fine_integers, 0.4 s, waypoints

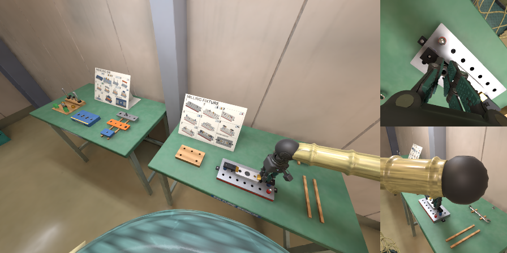R 552 -277 950, 0 0 -100, -26 96 0, 12. Base. Camera 130 19 1642, 69 17 -70, 24 -97 0
55220,-27713,94984,-4192,31119,66,1225,0,0,0

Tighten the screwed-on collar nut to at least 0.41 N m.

55241,-27761,95061,8785,30162,77,280,41,2,-3
